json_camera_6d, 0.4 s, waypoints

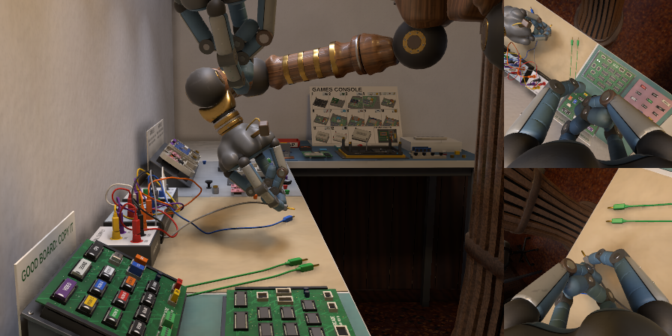R 57 71 1201, 54 84 2, -81 52 29, 0, tips 0 20 148, 14 1 176, 0 -24 106, -13 1 175. L -12 -127 800, 21 86 47, 97 -11 -22, 0, tips 0 -20 148, 20 0 179, 0 25 107, -20 0 179. Base. Camera 383, 0 -98 -18
{"right": {"position": [0.057, 0.071, 1.201], "rotation": [-0.234, 0.174, -0.957, -0.806, 0.515, 0.290], "gripper": 0.000, "thumb": [0.000, 0.020, 0.148], "index": [0.014, 0.001, 0.176], "middle": [0.000, -0.024, 0.106], "ring": [-0.013, 0.001, 0.175]}, "left": {"position": [-0.012, -0.127, 0.800], "rotation": [0.138, -0.506, 0.852, 0.968, -0.112, -0.223], "gripper": 0.000, "thumb": [0.000, -0.020, 0.148], "index": [0.020, 0.000, 0.179], "middle": [0.000, 0.025, 0.107], "ring": [-0.020, 0.000, 0.179]}, "base": [0.000, 0.000, 0.000]}

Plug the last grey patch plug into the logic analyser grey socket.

{"right": {"position": [0.046, -0.001, 1.263], "rotation": [-0.040, 0.184, -0.982, -0.916, 0.386, 0.110], "gripper": 0.000, "thumb": [0.000, 0.026, 0.141], "index": [0.002, 0.001, 0.168], "middle": [0.000, -0.026, 0.113], "ring": [-0.001, 0.001, 0.168]}, "left": {"position": [-0.013, -0.127, 0.800], "rotation": [0.150, -0.502, 0.852, 0.968, -0.102, -0.231], "gripper": 0.000, "thumb": [0.000, -0.026, 0.143], "index": [0.020, 0.000, 0.178], "middle": [0.000, 0.025, 0.114], "ring": [-0.020, 0.000, 0.179]}, "base": [0.000, 0.000, 0.000]}
